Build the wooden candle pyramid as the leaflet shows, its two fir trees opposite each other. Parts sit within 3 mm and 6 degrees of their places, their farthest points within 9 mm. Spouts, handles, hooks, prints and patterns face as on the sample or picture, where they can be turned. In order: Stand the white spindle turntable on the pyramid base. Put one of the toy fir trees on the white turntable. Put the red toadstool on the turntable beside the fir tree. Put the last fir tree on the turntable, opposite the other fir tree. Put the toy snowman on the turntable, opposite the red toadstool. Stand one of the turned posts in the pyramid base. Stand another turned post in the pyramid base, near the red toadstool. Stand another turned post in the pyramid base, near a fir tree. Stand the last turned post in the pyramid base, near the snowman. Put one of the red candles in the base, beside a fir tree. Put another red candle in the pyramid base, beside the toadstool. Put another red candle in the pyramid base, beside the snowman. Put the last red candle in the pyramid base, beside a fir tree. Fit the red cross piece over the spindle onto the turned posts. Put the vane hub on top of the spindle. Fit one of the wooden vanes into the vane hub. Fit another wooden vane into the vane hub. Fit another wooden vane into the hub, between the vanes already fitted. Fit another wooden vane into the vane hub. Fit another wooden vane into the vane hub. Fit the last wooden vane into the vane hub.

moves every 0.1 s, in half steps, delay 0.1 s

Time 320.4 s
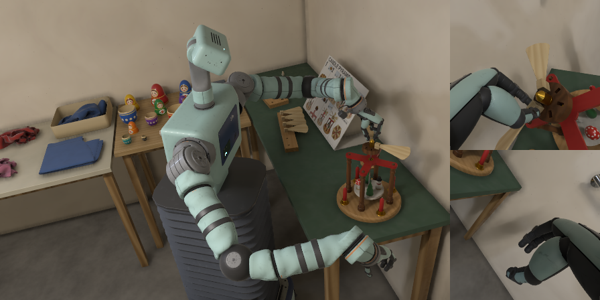C535 R568738426500600500590500543035t512515604i518563606m504563605e475702415 L594706535498600496404500527001t515472604i514453606m506462553e554689611

hold
hold
hold
L496498501t499482493i503519491
Lt499485495i502517493
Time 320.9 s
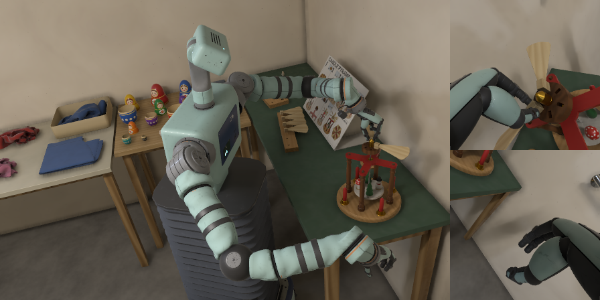C535 R568738426500600500590500543035t512515604i518563606m504563605e475702415 L594706535498600496404500527001t514471604i514453606m506462553e554689611

Lt499487496i502515494
Lt499488496i501514494
Lt500489497i498513495
Li501512496
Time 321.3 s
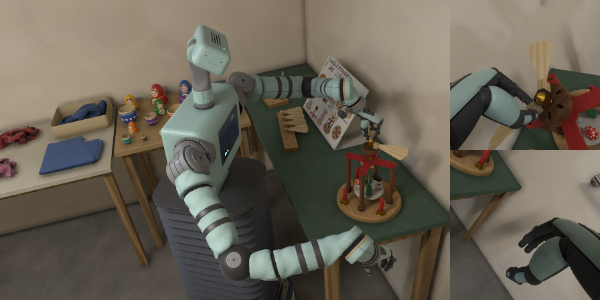C535 R568738426500600500590500543035t512515604i518563606m504563605e475702415 L594706535498600496404500527002t512472604i514453606m506462553e554689611

Lt502489497i501511496
Lt502490497
Lt502491497i501510496
L497500503500494500500t502492497i501508497
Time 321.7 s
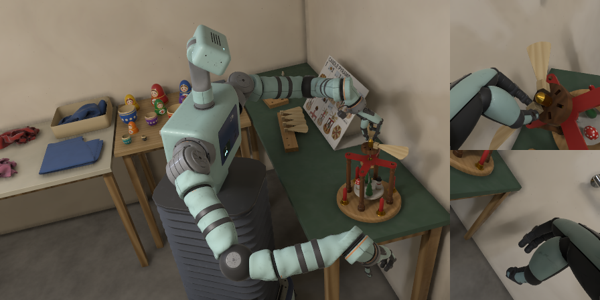C535 R568738426500600500590500543035t512515604i518563606m504563605e475702415 L594706535498600496404499527002t512473604i514453606m506462552e554689611

L497498503500490500500t501493498i501506498
L498498501500490500500t501494498m500500501
L498498501500490500500t501494499i501505499m500500502
hold
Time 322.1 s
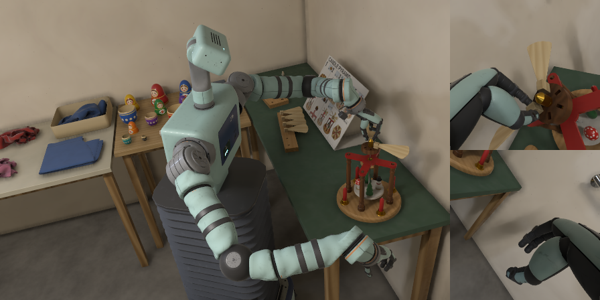C535 R568738426500600500590500543035t512515604i518563606m504563605e475702415 L594706535498600496402499520003t512473604i514453606m506462553e554688610

Lt502495499m500500502
hold
Li500505498m500501502
L498498501500498500500i500504498
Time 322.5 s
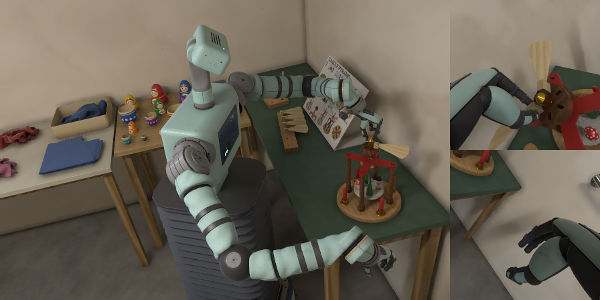C535 R568738426500600500590500543035t512515604i518563606m504563605e475702415 L594706535499600496402499520003t512474604i514453606m506463555e554688610

L498498501500494500500e499508493
L498498501500492500500
L498498501500492500500
L498498501500492500500
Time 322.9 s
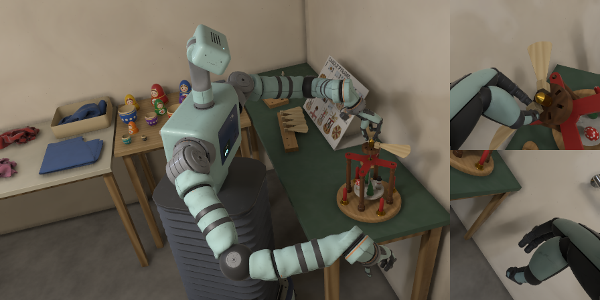C535 R568738426500600500590500543035t512515604i518563606m504563605e475701415 L594706535498600496401499515003t512473604i513453606m506463556e554688609

hold
hold
hold
L498498501500496500500
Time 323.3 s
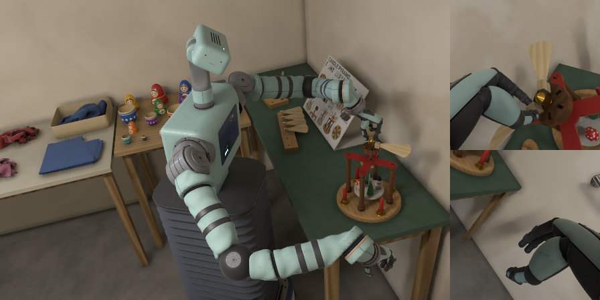C535 R568738426500600500590500543035t512515604i518563606m504563605e475701415 L594706535498600496401499512003t512473604i513453606m506463556e555688609

L498498501500492500500
L498498501499490498500
L498498501499492498500
L498498501500494500500
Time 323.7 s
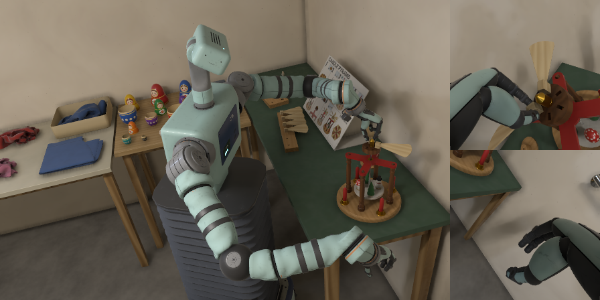C535 R568738426500600500590500543035t512515604i518563606m504563605e475701415 L594706535499600495400500506003t512473604i513453606m506463556e555687608

hold
hold
L497498500500494500500
L497498500500490500500
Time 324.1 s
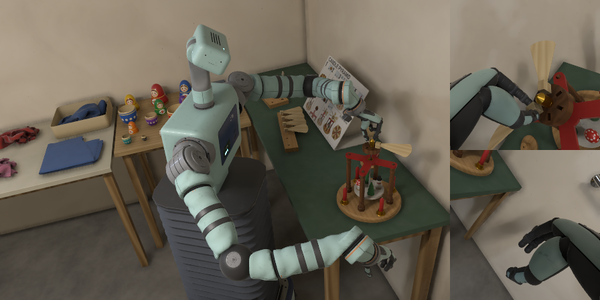C535 R568738426500600500590500543035t512515604i518563606m504563605e475701415 L594706535499600496400499503003t512473604i513453606m506463556e555686608

hold
L498498501500498500500
hold
hold
L498498501500496500500
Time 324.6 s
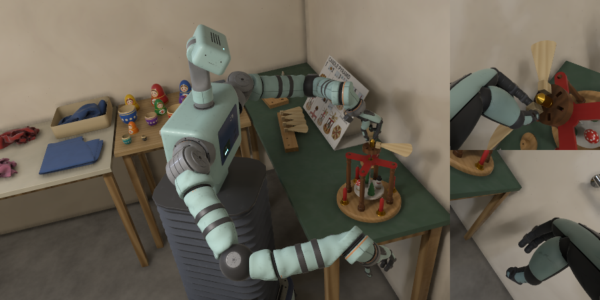C535 R568738426500600500590500543035t512515604i518563606m504563605e475701415 L594706535499600496400499500003t512473604i513453606m506463556e556686607

L498498501500494500500
L500498500500492500500
L500498500500494500500
L498498501500496500500
